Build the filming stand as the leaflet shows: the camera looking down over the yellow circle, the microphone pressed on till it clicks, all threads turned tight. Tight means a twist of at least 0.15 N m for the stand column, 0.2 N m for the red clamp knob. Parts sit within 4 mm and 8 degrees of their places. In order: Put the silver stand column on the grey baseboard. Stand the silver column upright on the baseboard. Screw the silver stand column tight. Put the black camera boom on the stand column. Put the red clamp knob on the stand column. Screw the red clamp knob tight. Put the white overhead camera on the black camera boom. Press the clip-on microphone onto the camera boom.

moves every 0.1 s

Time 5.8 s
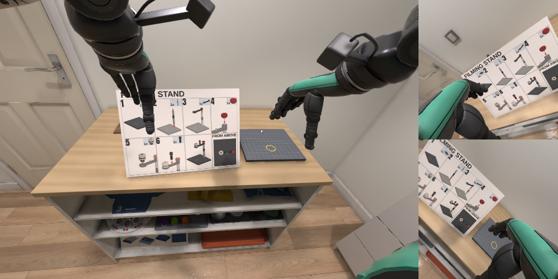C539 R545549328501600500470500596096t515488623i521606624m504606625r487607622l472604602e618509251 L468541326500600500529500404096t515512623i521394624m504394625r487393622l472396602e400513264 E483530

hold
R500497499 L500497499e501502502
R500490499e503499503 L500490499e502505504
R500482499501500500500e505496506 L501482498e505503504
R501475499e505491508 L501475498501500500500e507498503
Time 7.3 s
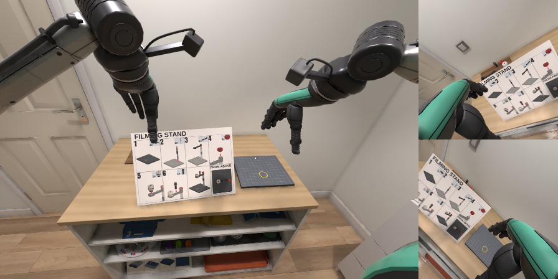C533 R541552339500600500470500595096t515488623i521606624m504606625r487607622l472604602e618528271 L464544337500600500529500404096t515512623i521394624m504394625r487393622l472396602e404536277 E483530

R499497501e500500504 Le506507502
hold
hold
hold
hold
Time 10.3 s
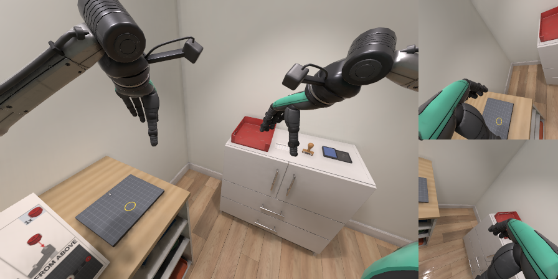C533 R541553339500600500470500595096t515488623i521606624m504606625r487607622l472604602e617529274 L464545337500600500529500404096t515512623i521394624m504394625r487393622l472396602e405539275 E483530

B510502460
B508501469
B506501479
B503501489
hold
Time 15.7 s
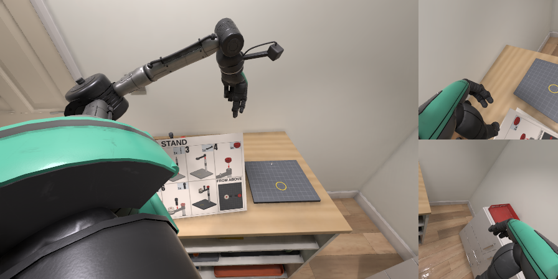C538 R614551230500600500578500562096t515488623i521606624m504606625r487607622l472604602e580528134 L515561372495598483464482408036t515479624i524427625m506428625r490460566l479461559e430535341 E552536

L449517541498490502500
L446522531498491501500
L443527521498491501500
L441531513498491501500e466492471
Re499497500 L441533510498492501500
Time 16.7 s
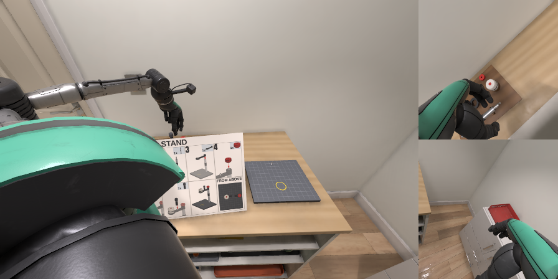C538 R614551230500600500578500562096t515488623i521606624m504606625r487607622l472604602e580527134 L457592388499596472493472404036t515479624i524427625m506428625r490460566l479461560e401527315 E552536

L445538510498493500500
L450543513498495501500e497504496
L454547515499496501500
L460548516500497500500
L464546515500498500500
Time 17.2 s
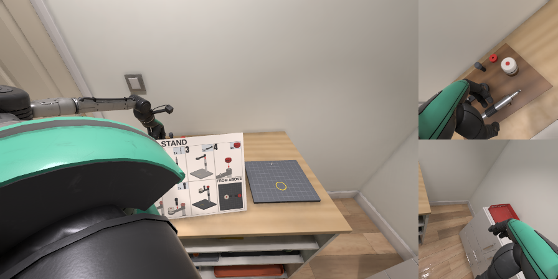C538 R614551230500600500578500562096t515488623i521606624m504606625r487607622l472604602e580527134 L433615395501595469501469405036t515479624i524427625m506428625r490460566l479461560e401528314 E552536

L470540513500498500500
L476533510
L483525508
L488517506501499501500
L494509504
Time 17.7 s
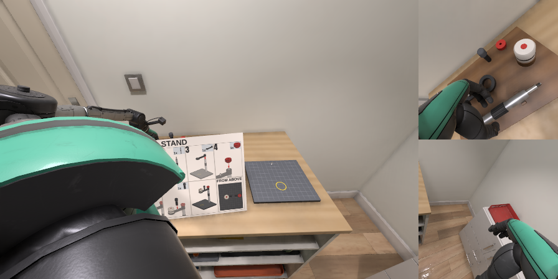C538 R614551230500600500578500562096t515488623i521606624m504606625r487607622l472604602e580527134 L423629400501595469503469405036t515479624i524427625m506428625r490460566l479461560e405532320 E552536

L498503501
L500500500500500500500
hold
hold
L500507499500501500500
L500515499
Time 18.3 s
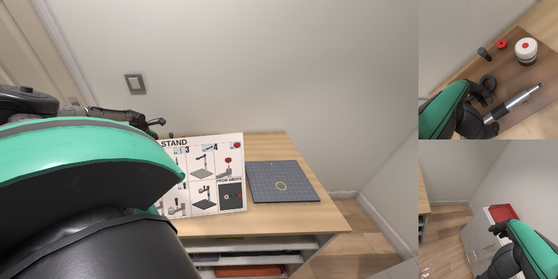C538 R614551230500600500578500562096t515488623i521606624m504606625r487607622l472604602e580527134 L423630400501595469503469405036t515479624i524427625m506428625r490460566l479461560e405533321 E552536

L500520500500501500500
L500520501
L500517500
L499513500
L500507499
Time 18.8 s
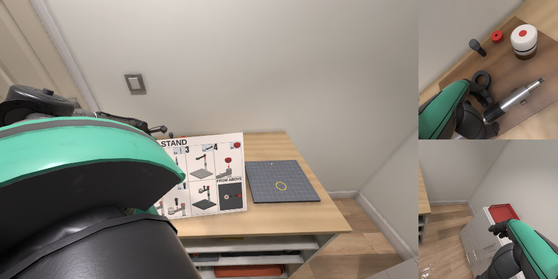C538 R614551230500600500578500562096t515488623i521606624m504606625r487607622l472604602e580527134 L423639400501595469502469405036t515479624i524427625m506428625r490460566l479461560e408535324 E552536

L500502500
hold
hold
L500500500t500495500i500505500m500505500
hold
Li500505500m500505500
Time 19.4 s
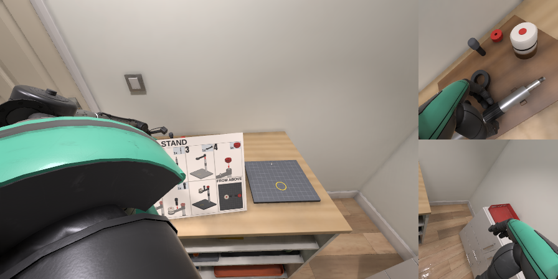C538 R614551230500600500578500562096t515488623i521606624m504606625r487607622l472604602e580527134 L423640400501595469502469405029t515475624i524431625m506432625r490460566l479461560e409535325 E552536

Lt500499500i500505500m500505500
Lt500501500i500505500m500505500
Li500505500m500505500
Li500505500m500505500
Li500505500m500501500
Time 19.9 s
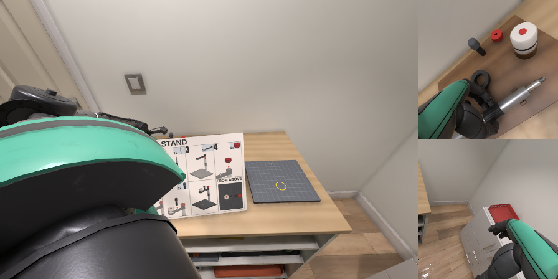C538 R614551230500600500578500562096t515488623i521606624m504606625r487607622l472604602e580527134 L423640400501595469502469405024t515476624i524437626m506438625r490460566l479461560e409535325 E552536

Lt500498500i500501500m500501500
Lt501490498i499503498m500503498r500500499l500500499
Lt501482496i499507497m500507497r500500497l500500497
Lt501479494i498509497m500509496
L500493500r500500497l501500497
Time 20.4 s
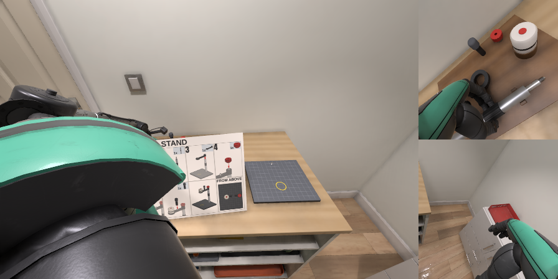C538 R614551230500600500578500562096t515488623i521606624m504606625r487607622l472604602e580527134 L423640400501595469502469405020t515474624i524439625m506439625r490460564l479461557e409535325 E552536

L500481500i498511497m499510496r500500497
L504468500r500500497l500500498
L512457500500501500500r500500497l500500498e487493484
L526458499500502500500
L543468499501502500500r500499497l500499498
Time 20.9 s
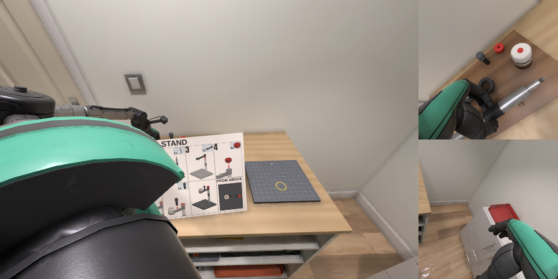C538 R614551230500600500578500562096t515488623i521606624m504606625r487607622l472604602e580527134 L426627400500595470501470405019t515474624i523439626m506439625r491460560l479461554e404532319 E552536

L556481499501503500500
L562488500501503500500
L563491499501503500500t502480494r499499499l500499498
L562491499501503500500
L562491498501503499500
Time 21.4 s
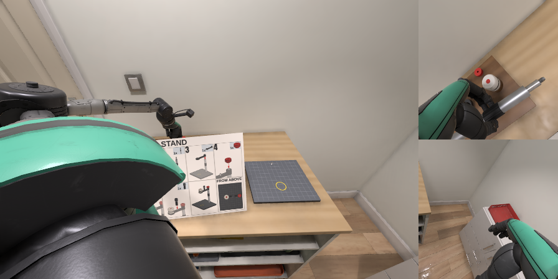C538 R614551230500600500578500562096t515488623i521606624m504606625r487607622l472604602e580527134 L457618399498596472496472404019t515474624i523439626m506439625r490459557l478459551e409533325 E552536

L562491498502503499500r500499499
L562492499
L562491499502503500500
L562491499502503500500
L562490498502504499500
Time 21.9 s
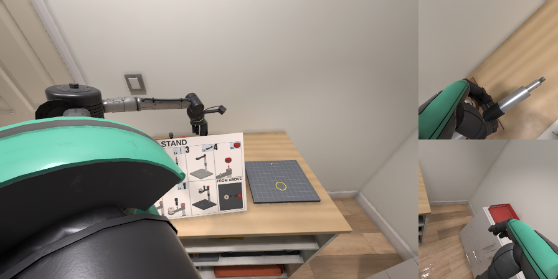C538 R614551230501600500578500562096t515488623i521606624m504606625r487607622l472604602e580527134 L486614398498597475492475404019t515474624i523439626m506439625r490458556l478459551e422538336 E552536

L561488496502504499500
L560486494504506499500
L560483493505508499500
L559481492505509499500e534502513
L558480490505509499500e536500512
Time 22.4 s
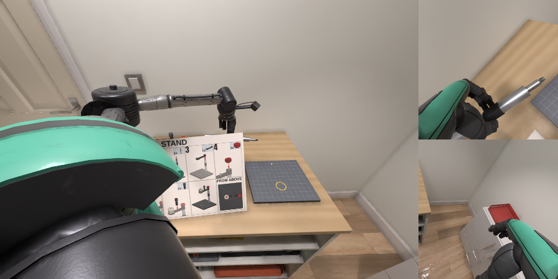C538 R614551230501600500578500562096t515488623i521606624m504606625r487607622l472604602e580527134 L519607396496598481480481404019t515474624i523439626m506439625r490458556l478459551e439542344 E552536

L558479489506509498500e536499510
L556486485506510498500
L553496478506510498500
L545511469505509498500
L535525462504507498500
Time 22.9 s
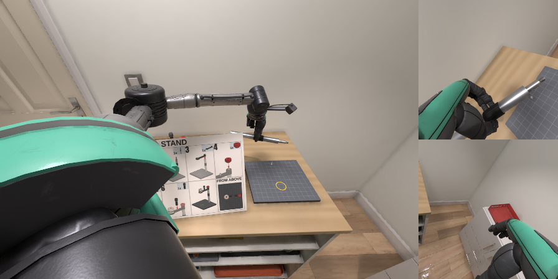C538 R614551230500600500578500562096t515488623i521606624m504606625r487607622l472604602e580527134 L547603387497600492464491407019t515474624i523439626m506439625r490458556l478459551e455543348 E552536

L526534458503506498500
L522538456503506498500e516513499
L521537456503506498500e518514498
L521536457503506499500e520515497
L519534461503505499500e521517496
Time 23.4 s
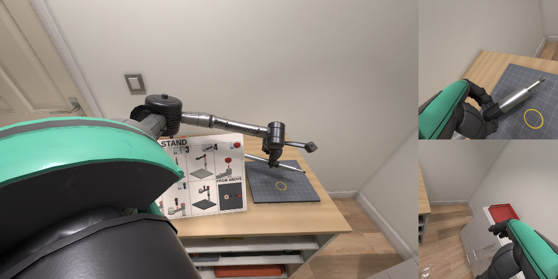C538 R614551230500600500578500562096t515488623i521606624m504606625r487607622l472604602e580527134 L558620367499600497455496411019t515474624i523439626m506439625r490458556l478459551e464551347 E552536

L516531467503504499500e519516495
L511526477502503499500e514515495
L506521488e509510496
L501515496e505506498
L500507499
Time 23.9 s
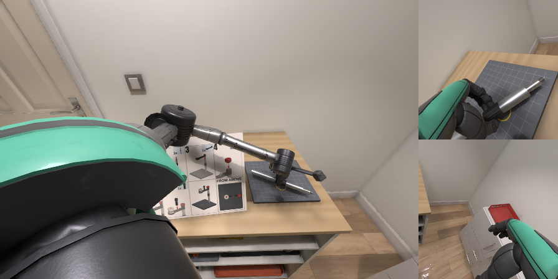C538 R614551230500600500578500562096t515488623i521606624m504606625r487607622l472604602e580527134 L564635355500600500450500413019t515474624i523440626m506439625r490458556l478459551e471557345 E552536

hold
hold
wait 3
L500501500500500501500
L500503500501500502500
L500505500
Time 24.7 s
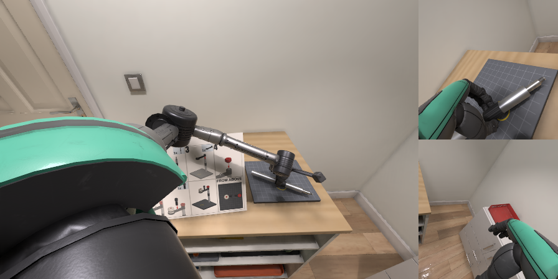C538 R614551230500600500578500562096t515488623i521606624m504606625r487607622l472604602e580527134 L564636355499600500450500413019t515474624i523440626m506439625r490458556l478459551e472557344 E552536

L500505500
L500505499
L500504499
L499504500
L499504500
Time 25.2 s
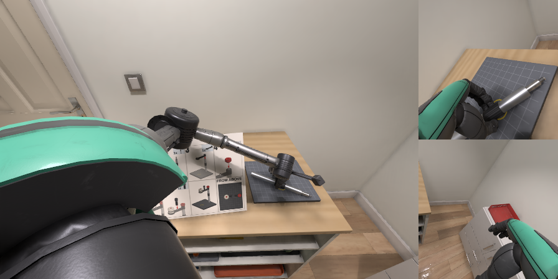C538 R614551230500600500578500562096t515488623i521606624m504606625r487607622l472604602e580527134 L564639355498600501450500413019t515474624i523440626m506439625r490458556l478459551e473559344 E552536

L500503500
L500499500
hold
hold
hold
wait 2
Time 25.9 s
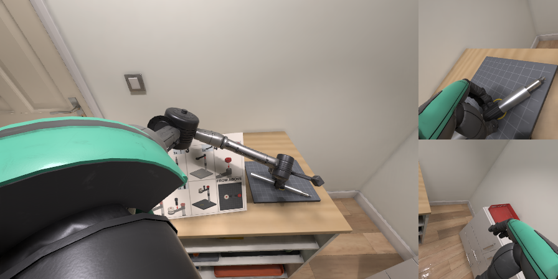C538 R614551230500600500578500562096t515488623i521606624m504606625r487607622l472604602e580527134 L564639355498600501450500413019t515474624i523440626m506439625r490458556l478459551e473559344 E552536

Lt501481495m500509497r500499500
Lt500491498i500505498m500504498
L501499500t500501500i500499500m500500499r500501500
L501498500m500499500r500501500
L500498500501500501500t500501500i499498500m500498500
L501498499504500507500t500501500i500498500m500498500
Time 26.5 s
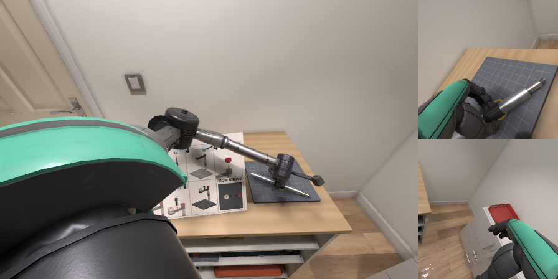C538 R614551230500600500578500562096t515488623i521606624m504606625r487607622l472604602e580527134 L564639355498600501451500413024t515476624i523438626m506438626r490458556l478459551e473559344 E552536

L502499498507500514500t500503500i500497500m500497500
L505500496512500521500t500507500i500489500m500490500r500502502l501502502
L505501496515500527500i500489500m500490500r500501506l500502505
L506501495517500531500t500502500
L505501496518500531500i501497500m500497500r500500503e557505468
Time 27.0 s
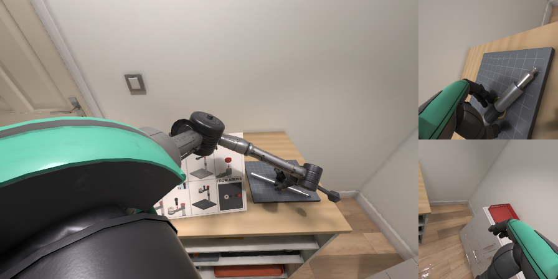C538 R614551230501600500578500562096t515488623i521606624m504606625r487607622l472604602e580527134 L564639355467593518451500413040t515482624i523427626m506427625r490460560l478461554e492561337 E552536

L504502496517501529500r500500502l501500502e551506465
L502502497514500525500r500500502
L502501497510500519500t500499500r500500502l500500502
L501501498508500513500r500500502l500500502
Lr500500502
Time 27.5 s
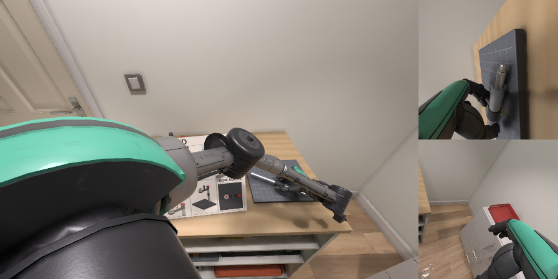C538 R614551230500600500578500562096t515488623i521606624m504606625r487607622l472604602e580528134 L565638354432562538451500413040t515481624i524426626m506426625r490460564l478461558e511564322 E552536

L500501500502500502500l500500502
L500499500
hold
hold
Lt500495500i500506500m500505500
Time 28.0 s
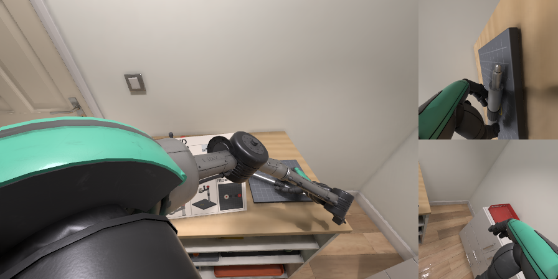C538 R614551230500600500578500562096t515488623i521606624m504606625r487607622l472604602e580528134 L565638354430560540451500413040t515480624i524426626m506426625r490460566l478461560e512565320 E552536

hold
Lt500495500i500506500m500505500
Lt500496500i500506500m500505500
Lt500496500i500506500m500505500
Lt500496500i500506500m500505500
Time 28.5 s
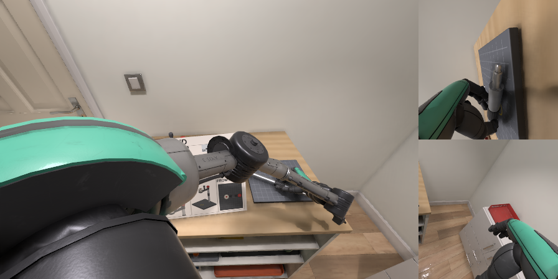C538 R614551230500600500578500562096t515488623i521606624m504606625r487607622l472604602e580528134 L565638354431560540451500413023t515473624i524435626m506435625r490460566l478461560e512565320 E552536

Lt500495500i500501500m500505500
Lt500500499m500505500
Lm500505500
Lt500498499i499503499m500501499
Lt501490498i499507498m500503498r500500499l501500499
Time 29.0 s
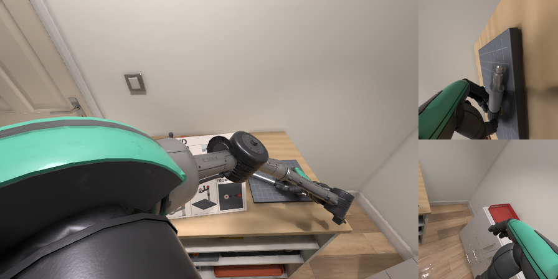C538 R614551230500600500578500562096t515488623i521606624m504606625r487607622l472604602e580528134 L565638354431560540451500413020t515473624i524436626m506439625r490460566l478461560e512565320 E552536

Lt502482496i499510497m500506497r500500497l501500497
Lt502478494i498511497m500509496
Lt503480494r500500497l501500497
L500493500499500499500i498511496r500500497l501500498
L500481501498501498500i498512496l500500498
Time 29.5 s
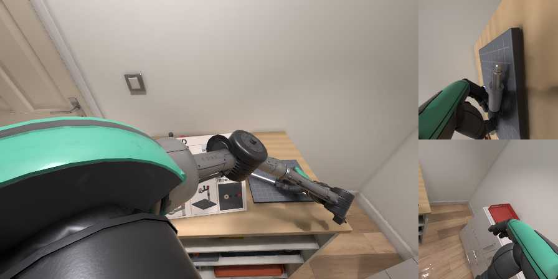C538 R614551230500600500578500562096t515488623i521606624m504606625r487607622l472604602e580528134 L565636354431561539451500413017t515470624i524437626m507440625r490460561l479461556e512564321 E552536

L499467502495500491500t502481494r500500497l500500498
L497457502489500481500
L495452503485499473500r500499497l500499498e449467547
L494453504482499469500
L494458504482499468500
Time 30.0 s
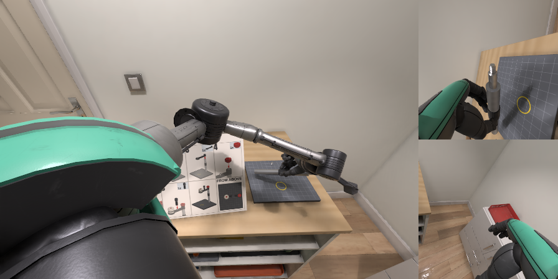C538 R614551230500600500578500562096t515488623i521606624m504606625r487607622l472604602e580528134 L564619354456586525450500413017t515470624i524437626m507440625r491459558l479460553e493552340 E552536

L495462504482499468500r499499499l500499499
L495466506485495469500
L496472511490487471500
L497480516497478475500m499509496r500499499l500499499e476498503
L499487519502471480500e495501500
